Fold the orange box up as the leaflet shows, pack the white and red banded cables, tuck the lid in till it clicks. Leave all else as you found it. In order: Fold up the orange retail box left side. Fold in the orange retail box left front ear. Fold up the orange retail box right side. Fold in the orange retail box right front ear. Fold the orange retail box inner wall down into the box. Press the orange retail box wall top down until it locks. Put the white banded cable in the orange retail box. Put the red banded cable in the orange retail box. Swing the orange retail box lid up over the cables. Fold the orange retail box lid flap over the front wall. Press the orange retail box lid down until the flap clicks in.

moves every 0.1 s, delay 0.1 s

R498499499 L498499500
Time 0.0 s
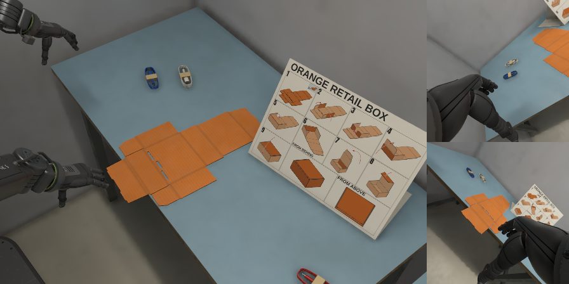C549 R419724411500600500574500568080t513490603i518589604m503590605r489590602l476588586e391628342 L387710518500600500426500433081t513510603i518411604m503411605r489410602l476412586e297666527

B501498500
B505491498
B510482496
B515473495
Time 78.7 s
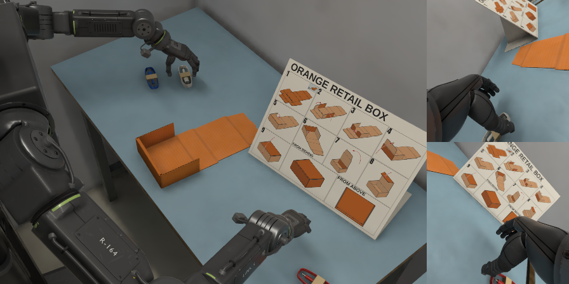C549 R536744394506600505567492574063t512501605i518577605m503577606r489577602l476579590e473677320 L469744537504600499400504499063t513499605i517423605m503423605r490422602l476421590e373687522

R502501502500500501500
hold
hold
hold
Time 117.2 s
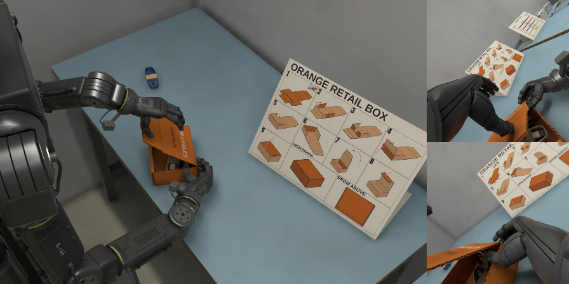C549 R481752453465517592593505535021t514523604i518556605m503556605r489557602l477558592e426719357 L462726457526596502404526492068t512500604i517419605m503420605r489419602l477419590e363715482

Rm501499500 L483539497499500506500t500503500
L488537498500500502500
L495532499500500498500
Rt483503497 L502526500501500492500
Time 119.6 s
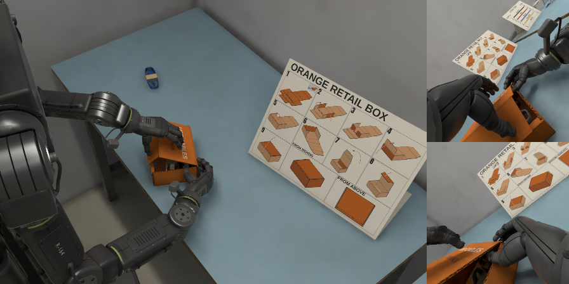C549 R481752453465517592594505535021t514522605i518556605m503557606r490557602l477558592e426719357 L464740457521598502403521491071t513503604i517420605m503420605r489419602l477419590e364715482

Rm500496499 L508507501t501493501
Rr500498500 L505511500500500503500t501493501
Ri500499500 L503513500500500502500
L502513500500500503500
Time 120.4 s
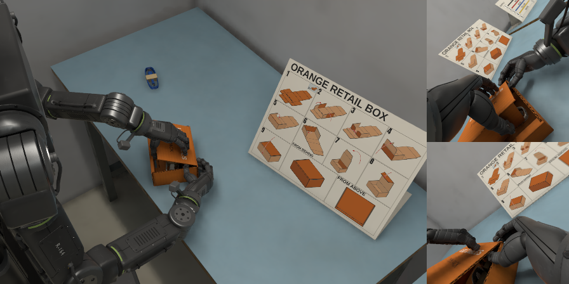C549 R482752453465517592594505535021t514522605i517556605m503556605r490556602l477558592e426719357 L465746457512599501401512491068t512500605i517420605m503420605r489419602l477419590e367716482

L485499497501500490500t501496500
Rr500499500 L485499497501500488500t501498500
Rt483502497m501497499 L485499498501500486500t500501499
L486500498501500485500t500504499
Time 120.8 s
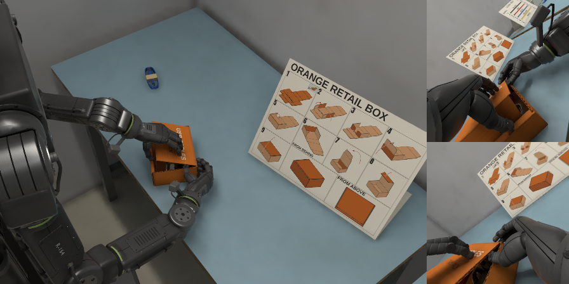C549 R481752453465517592593505535020t514522604i517556605m503556605r489556602l477558592e426719357 L460746456526597502404526491065t513497605i517420605m503420605r489419602l477419590e356714480

L488502498502500483500
Rm500497500r501499500 L493505499502500483500t499503500
L499507500502500483500
L502506500501500486500
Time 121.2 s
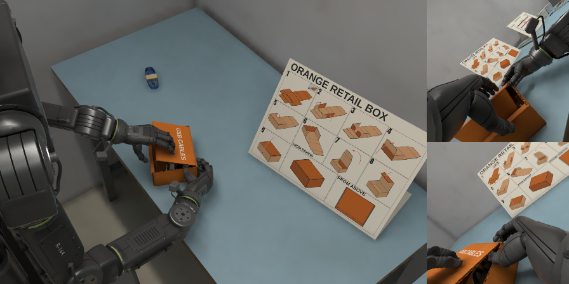C549 R481752453465517592594505535020t514522604i517556605m504556605r490556602l477558592e426719357 L458747456545589504411545492069t513501604i517420605m503420605r489419602l477419590e346711474

hold
Rm500498499
L501501500
Rr500500501
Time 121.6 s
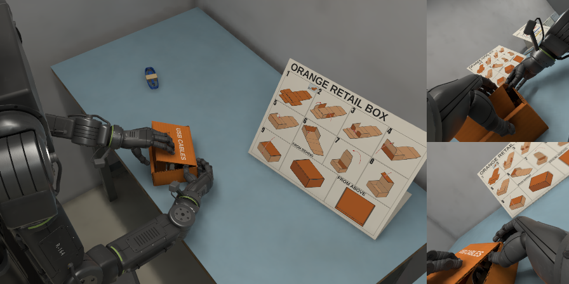C549 R481752453465517592594505535020t514522604i517556605m504556605r490556602l477558592e426719357 L458748456552586504415552492069t512501604i517420605m503420605r489419602l477419590e344711469

hold
R499504499500499501500t483496498i500506500m499505500r500505500l500506500
R499503499500498504500t482488498i500512500m499510500r500512499l500510500
R499501499499497507500t482483497i500513500m499512500l500510500
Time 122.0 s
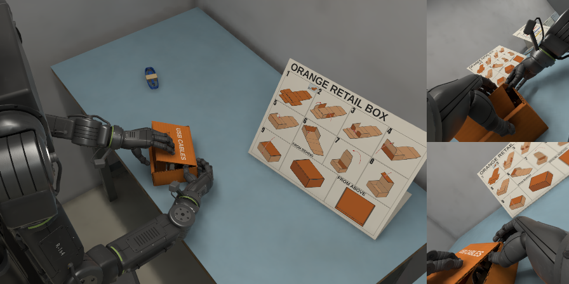C549 R481752453464516592593506535024t514522604i517559605m503558605r490559603l477562592e426719356 L458748456551586504415552492069t512501604i517419605m503420605r489419602l477419590e344711469

R498500499499497509500t483482497m500511500r500509500
R497500498499495509500t485484496m501506500l500504500
R498501496500493506500t487488496m501502500l500503500 L499500500i500501501m500501500
R499501494501490504500
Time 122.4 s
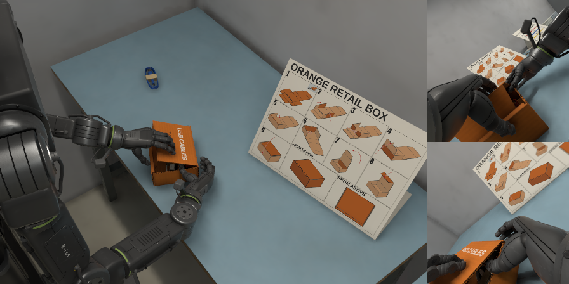C549 R481751453457513589590517541052t506505603i517570605m504570605r490570602l477571592e431718353 L459748456551586504415552492070t513502604i517419605m503419605r489419602l477419590e344711469

R500502494502489502500t492495498 Lt500499500i500502501
R500502494502488502500t494499499 L500503500m500502500
R500502494502488501500t495501499 L500508500i500503500
R501501494502491501500t495502499 L500513500
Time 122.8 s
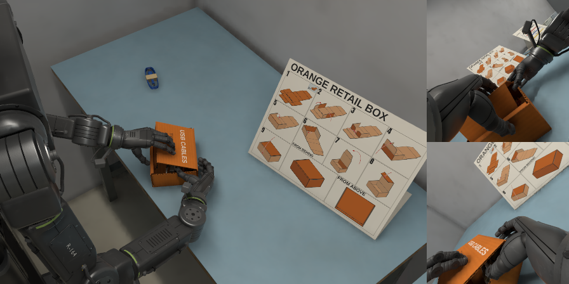C549 R480752452446510584584519551054t507502603i517570605m504570605r490570602l477572592e436717354 L459748456551586504415552492070t513501604i518419606m503419605r489419602l477419590e344711469

R501501496501494500500t499501500i500498500m500499500r500498500l500498500 L500515499m500502501
Rt503506501i500496500m500497500r500494500l500494500 L500513499i500501500
Rt504507501i500495500m500496500r500499500l500494500 L500510500
Rt504508501l500495500 L500509500500500501500
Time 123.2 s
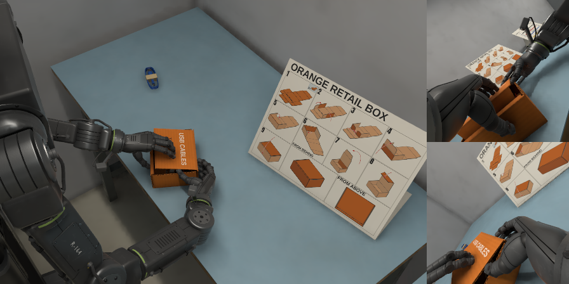C549 R480752451441509580580518557052t509505604i518569605m504571605r490570603l477567592e438717355 L459752456552585504415552492070t513501604i518419605m503419605r489419602l477419590e344712466

L501509500500500502500
Rl500501500 L501510500500500503500m500504501
Rr500499500l501500500 L501511500i500504501m500505501
L501511500i500505501m500507501r500501501
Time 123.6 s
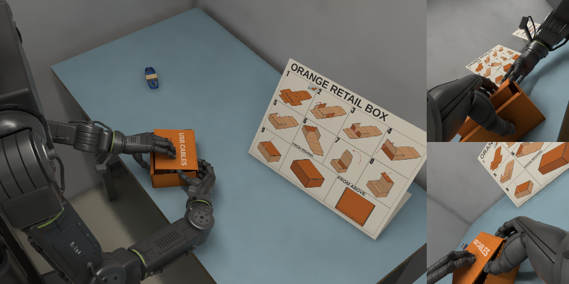C549 R480752451441509580580518557052t510505605i518570606m504571606r490571602l477566592e438717355 L458753456553585505415553493072t513501604i518417604m503416605r489419602l477419590e344712465

Rl500501500 Li500507501
Lm500509501
Li501508502m500510502r501502501
Li501509502m500511502r501503501
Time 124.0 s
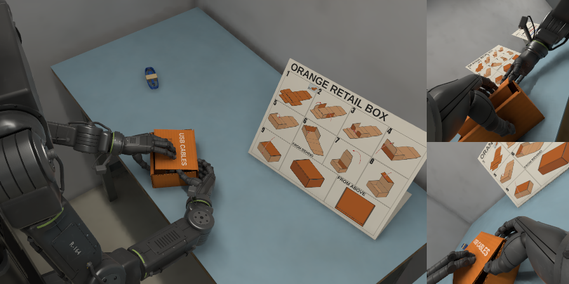C549 R480752451441509580580518557052t510506605i518570606m504571606r490572603l477567592e438717355 L458753456553584505416554493072t513501604i518417605m503416605r490419603l477419590e344712464

Rr500499500 Li501510502m500512501
Lm500513501
Li500511502r500503500
L501508500m500514501
L501505500i500511502
R501498498 L501503500i500511502m500514501
R502496496 Li500511502m500514501
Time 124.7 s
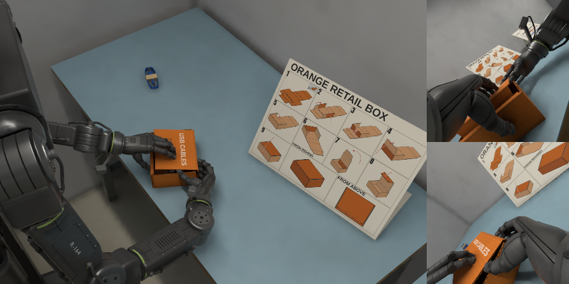C549 R480752451441509580580518557052t510506605i518570606m504571606r490572603l477567592e438717355 L459753456553585505416553493071t513502604i518419605m503418605r489420602l477419590e344712465

R502496493500499501500 Lm500514500
R503497492501499502500 Lt500499501i500510501m500513500r500499500
R503499491501498502500
R502501492501498502500 Li500507500
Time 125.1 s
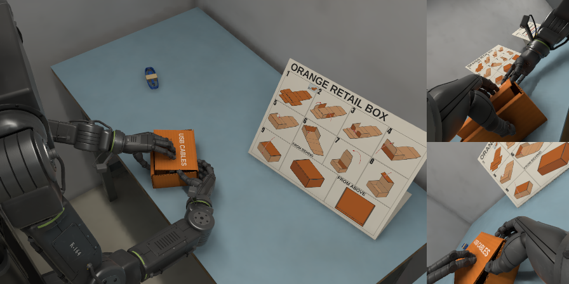C549 R480751449441508580580519557045t511509605i518566606m504569605r490571603l477568592e438716353 L459753456552586505415552493063t513502605i518426607m503426606r489421602l477419590e345712466

R500501494501498502500t501498500i500504500m500502500l500504500 Lt500499500i500501499m500504500
R499501497e503499497 Li500499499m501502500
Ri500504500 Lt500498500i500498500m501501500
Li500497500m501500500
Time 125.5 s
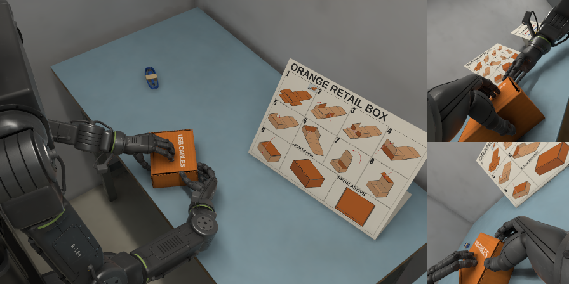C549 R481751447439506579578520559047t513509605i518569605m504570605r490571603l477572592e439716352 L459753456551586505414551492063t513502605i518426606m503426605r489420602l477419590e345712466

Li500496500m500499500
L500500500500500500500i500496499m500498500
Rm500499500r499499499 Li500496499m500497500
Lm500497500
Lt500499499m500496500
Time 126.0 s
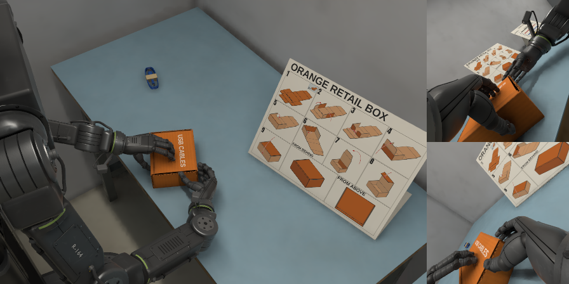C549 R481751447439506579578520559048t513509605i518570605m504570605r489570602l477572592e439716352 L459754456551586505414551492067t513501605i518421605m503423605r489420602l477419590e345712466

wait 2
Rr500500501 L499499499t500499500
L498499499500500501500
Lt500499501
Lt500500501
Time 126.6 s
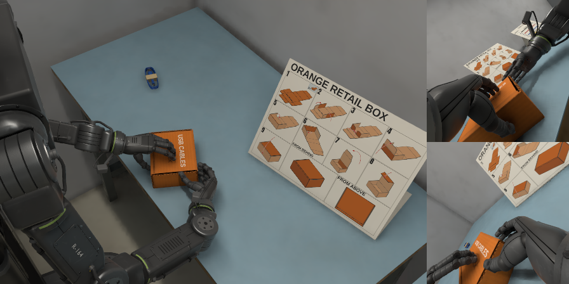C549 R481751447439506579578520559048t513509605i518570605m504570605r489570602l477572592e439716352 L459754456550586505414550492068t513501604i518420605m503420605r489420602l477419590e345712467

L499500500
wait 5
L498499499
hold
R499499499
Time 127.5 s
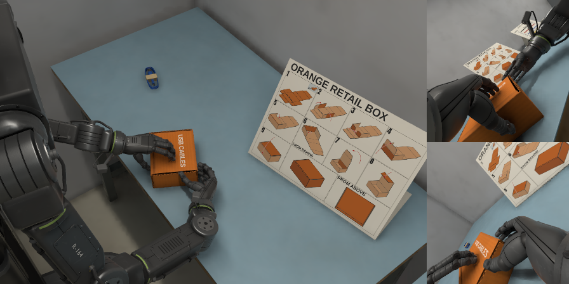C549 R481751447439506579578520559048t513509605i518570605m504570605r489570603l477572592e439716352 L458753456550587505414550492068t513501605i518420605m503420605r489420602l477419590e344712467

hold
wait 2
L499502500
L499504500
L499506500
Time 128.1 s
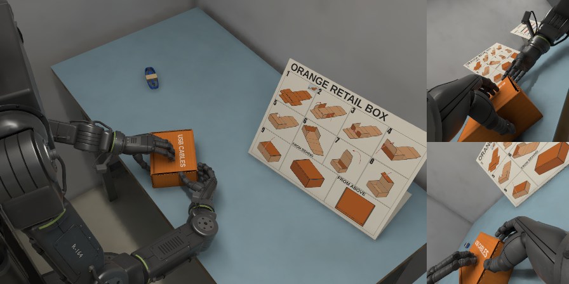C549 R481751447439506579578520559048t513509605i518570605m504570605r489570603l477572592e439716352 L458754456550587505414550492068t513501605i518420605m503420605r489420602l477419590e344712466

L499506500
hold
hold
Li500501501
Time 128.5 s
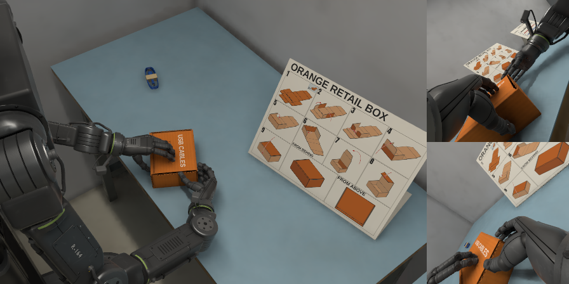C549 R480751447439506579578520559048t513509605i518570605m504570605r489571603l477572592e439716352 L458755456551586505414551492070t513501605i518419605m503418605r489420602l477419590e344712465

Rr501499499 Lm500503501
hold
Li500502501
Rm499500500 Lm500504501
Rt500497500i500504500m499503500r500503500l500504500 L500504500t500505500i499498500m500500501r500495500l500496498
R503500501t500491500i500509500m499510500r500509500l500506499 L498504499t500510498i499495499m500493501r500493500l500493496
R506499499500501499500t500486500i500514500m500515500r500514500l500509497 L496501500i500493498m500492501r500493500
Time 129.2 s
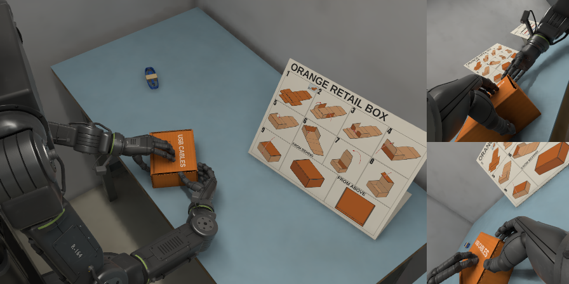C549 R480751447439506579578520559052t513507605i518572606m503572606r490572602l477574592e439716352 L458755456551586505414551492074t512504605i517417606m503417605r489417603l477418589e344712465

R505496490499506498500t500484498i500515498m501516499r500516500l500512494 L492484505i500493498m500493501r500494500
R500492478498511496500i500510498 L487465512i500494498m500496500
R493485467497515495500i500505499m500505500l499506497 L481453522i500498500m500500499
R488478462498516495500l499504498 L477453530i500501501l499497498
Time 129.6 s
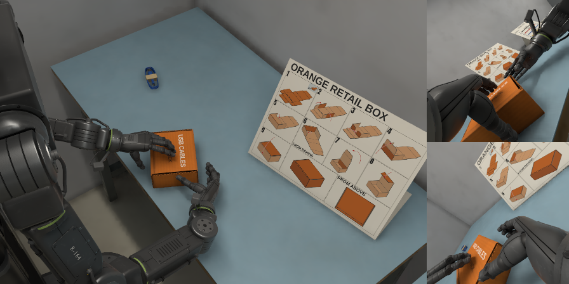C549 R482750442446509584583518552080t513491603i518588604m504589605r490589602l477584588e434716345 L455748458550587505414550492081t512511603i517409603m503409606r489410603l477415587e340709473

R485472461498514496500 L476455535
R483469462499512497500 L478459535
R481466463500510497500 L485471524
R482466466500508497500 L493485512
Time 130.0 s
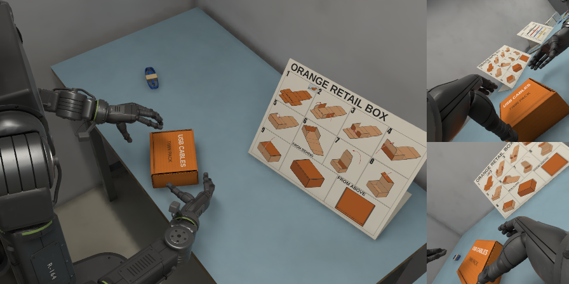C549 R477739428463515592593515535080t513490603i518589604m503590605r490590602l476588586e422710328 L446732471550587504414550492081t512511603i517412605m503410605r489410603l477415587e333699488

R487476476500505498500
R493487488
R498496497501501500500
hold
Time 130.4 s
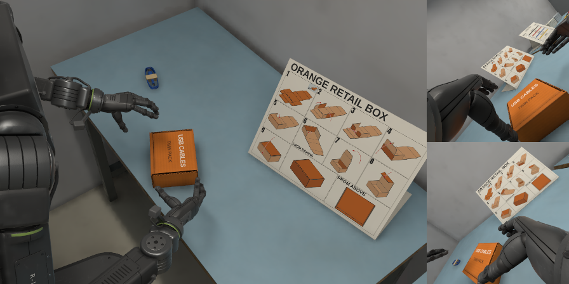C549 R474733421468516593594513530080t513490603i518589604m503590605r490590602l476588586e418706320 L446731472550587505414550492081t512511603i517412605m503410605r489410603l477415587e332698489

hold
hold
hold
hold
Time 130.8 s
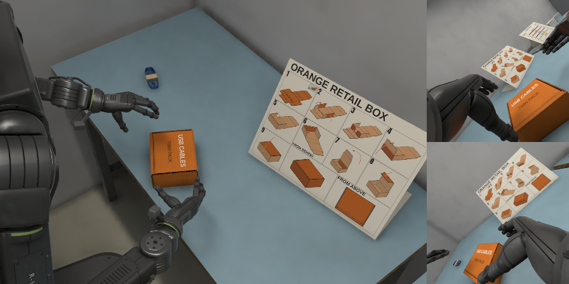C549 R474733422468515594594513530080t513490603i518589604m503590605r490590602l476588586e417706321 L446731472550587505414550492081t512511603i517412605m503410605r489410603l477414587e332698489

hold
hold
hold
hold
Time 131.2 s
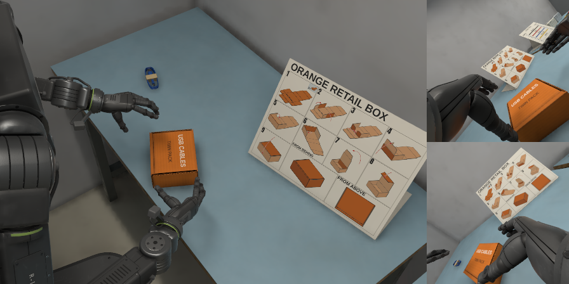C549 R474733422468515593594513530080t513490603i518589604m503590605r490590602l476588586e417706321 L446731472550587505414550492081t512511603i517412605m503410605r489410603l477414587e332698489

hold
hold
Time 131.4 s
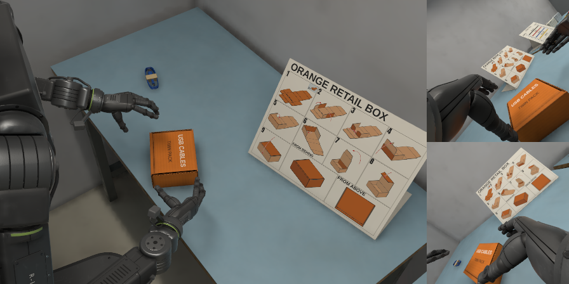C549 R474733422468515593594513530080t513490603i518589604m503590605r490590602l476588586e417706321 L446731472550587505414550492081t512511603i517412605m503410605r489410603l477414587e332698489

hold
hold
hold
hold
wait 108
done
